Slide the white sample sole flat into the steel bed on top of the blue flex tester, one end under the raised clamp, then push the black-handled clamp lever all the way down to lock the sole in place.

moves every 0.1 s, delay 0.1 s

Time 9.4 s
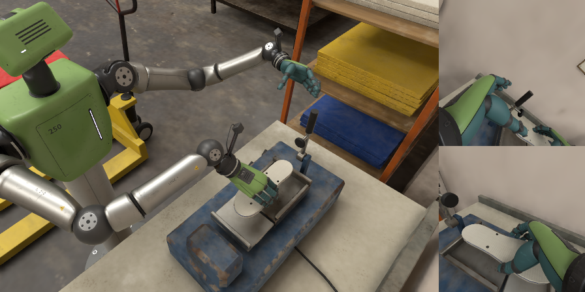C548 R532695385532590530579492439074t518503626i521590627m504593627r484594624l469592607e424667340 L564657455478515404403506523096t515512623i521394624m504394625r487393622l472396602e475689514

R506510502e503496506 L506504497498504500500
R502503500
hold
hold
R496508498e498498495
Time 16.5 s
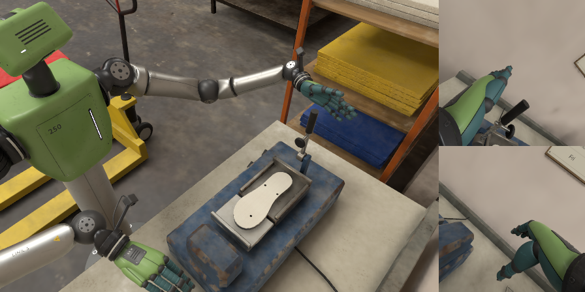C548 R471681311545587477577450460095t515491624i521598626m504602626r487603622l472602604e355648289 L574657424471512405405506530028t556396574i526360601m505347602r483355597l461380588e488687493

L484499463501499499500
L481500469502499499500e495509502
L479502473502500498500e495508505
L478503476503500496500
L478506478506500494500
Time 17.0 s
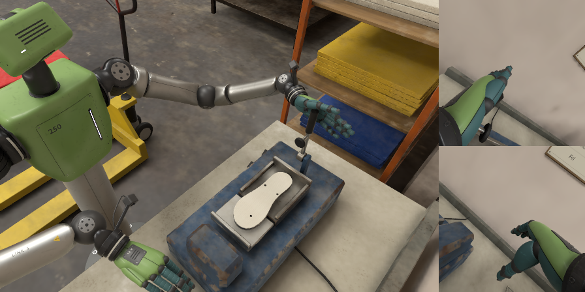C548 R471681311545587477577450460095t515491624i521598626m504602626r487603622l472602604e355649289 L564658406472516405405508530028t556397574i526360601m505347602r483355597l461379588e486692490

L477509478508501492500t502500500
L475512476510500490500
L477515477511499490500t501500500
L480517480511499490500t498499500
L480520481510500489500
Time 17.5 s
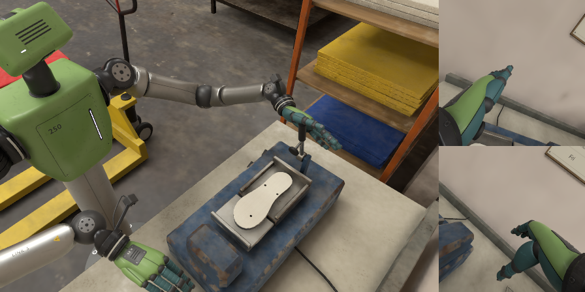C548 R471681311545587477577450460095t515491624i521598626m504602626r487603622l472602604e355649289 L553664395476536410407519532029t558397574i526359601m505347602r483355597l461379588e484693493

L481522481510500489500
L483524482511499489500t499500500
L485525484511499489500
L485527485511500489500t499500500
L487529487511500489500
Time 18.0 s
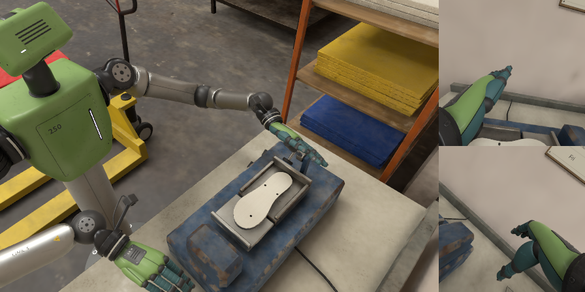C548 R471681311545587477577450460095t515491624i521598626m504602626r487603622l472602604e355649289 L545675387486557419413531537028t555396574i526359601m505347602r483355597l461379588e483695494

L488531488512499488500
L490531490512499488500t501500500
L492532491512500488500l500501501
L493534493513500488500l500498497
L495535494513499487500
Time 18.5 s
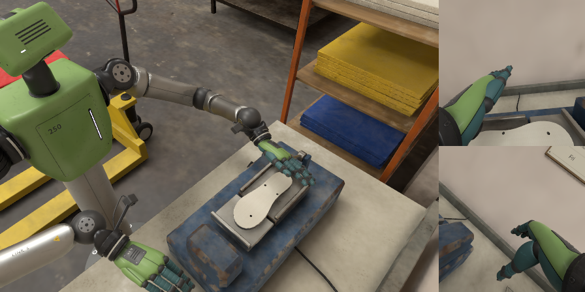C548 R471681311545587477577450460095t515491624i521598626m504602626r487603622l472602604e355649289 L540689382499574433420540545028t556396574i526359601m505347602r483355597l461379588e482697494

L497536496512499487500
L498534498511499488500
L500533499511500490500
L501532500510500491500l499498497
L502530502509499491500
